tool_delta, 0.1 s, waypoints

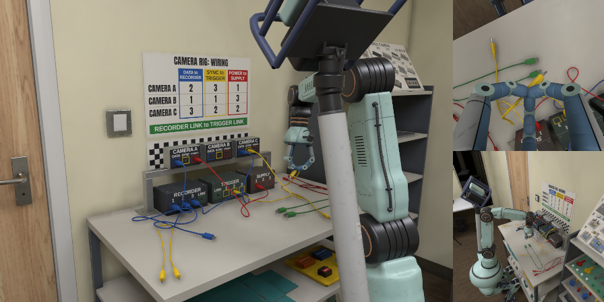R 234 293 1123, -7 98 -16, -96 -2 28, 1, tips 0 -9 133, 6 3 130, -8 6 133. Base. Camera 1296, 0 20 98, 100 0 0

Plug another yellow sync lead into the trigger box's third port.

R500515504493495517499t500504497i498499499m505495496 B500500500
